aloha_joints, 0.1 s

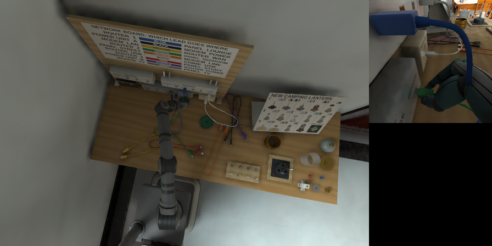R joints -9 69 15 41 114 -66 -19, 717 31 81, 71 -4 -71, -23 -96 -18, 3, tips 9 28 104, 13 49 105, 6 38 52. Torso joints 506. Base. Camera 321 -19 1356, 19 2 -98, 18 -98 1
[-0.161, 1.201, 0.259, 0.714, 1.994, -1.156, -0.324, 0.04, 0.009, 0.028, 0.104, 0.013, 0.049, 0.105, 0.006, 0.038, 0.052, 0.506, 0.000, 0.000, 0.000]

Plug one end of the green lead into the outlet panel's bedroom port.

[-0.164, 1.243, 0.273, 0.631, 2.010, -1.175, -0.365, 0.00, 0.015, 0.049, 0.095, 0.018, 0.026, 0.094, 0.006, 0.038, 0.052, 0.506, 0.000, 0.000, 0.000]
